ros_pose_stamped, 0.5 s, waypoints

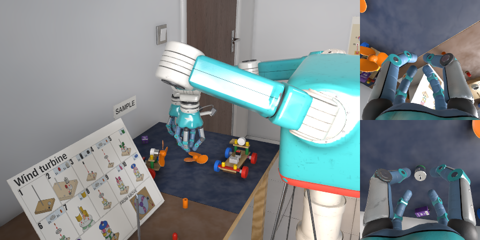R 609 -197 58, 0 1 -100, 54 84 1, 46, tips 0 -29 123, 31 0 123, 0 30 123, -31 0 123. L 424 104 157, 1 0 -100, -99 -14 -1, 19, tips 0 16 123, 16 0 123, 0 -16 123, -16 0 123. Base. Camera -31 1108 689, 41 -84 -37, -90 -43 -1
right_pose: {position: {x: 0.6086, y: -0.1971, z: 0.0582}, orientation: {x: -0.281, y: -0.960, z: -0.004, w: 0.003}}
right_gripper: {position: 0.0460}
right_thumb: {thumb_x: 0.0000, thumb_y: -0.0294, thumb_z: 0.1231}
right_index: {index_x: 0.0309, index_y: 0.0000, index_z: 0.1227}
right_middle: {middle_x: 0.0000, middle_y: 0.0299, middle_z: 0.1229}
right_ring: {ring_x: -0.0308, ring_y: 0.0000, ring_z: 0.1228}
left_pose: {position: {x: 0.4236, y: 0.1042, z: 0.1566}, orientation: {x: -0.753, y: 0.657, z: -0.002, w: 0.004}}
left_gripper: {position: 0.0194}
left_thumb: {thumb_x: 0.0000, thumb_y: 0.0163, thumb_z: 0.1233}
left_index: {index_x: 0.0160, index_y: 0.0000, index_z: 0.1234}
left_middle: {middle_x: 0.0000, middle_y: -0.0164, middle_z: 0.1233}
left_ring: {ring_x: -0.0157, ring_y: 0.0000, ring_z: 0.1231}
base: {forward: 0.0000, left: 0.0000, turn_left: 0.000}

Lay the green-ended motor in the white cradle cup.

right_pose: {position: {x: 0.6090, y: -0.1975, z: 0.0292}, orientation: {x: -0.284, y: -0.959, z: -0.004, w: -0.001}}
right_gripper: {position: 0.0297}
right_thumb: {thumb_x: 0.0000, thumb_y: -0.0197, thumb_z: 0.1231}
right_index: {index_x: 0.0235, index_y: 0.0000, index_z: 0.1227}
right_middle: {middle_x: 0.0000, middle_y: 0.0224, middle_z: 0.1229}
right_ring: {ring_x: -0.0234, ring_y: 0.0000, ring_z: 0.1228}
left_pose: {position: {x: 0.4235, y: 0.1041, z: 0.1567}, orientation: {x: -0.753, y: 0.657, z: -0.002, w: 0.004}}
left_gripper: {position: 0.0195}
left_thumb: {thumb_x: 0.0000, thumb_y: 0.0158, thumb_z: 0.1232}
left_index: {index_x: 0.0161, index_y: 0.0000, index_z: 0.1230}
left_middle: {middle_x: 0.0000, middle_y: -0.0162, middle_z: 0.1234}
left_ring: {ring_x: -0.0157, ring_y: 0.0000, ring_z: 0.1228}
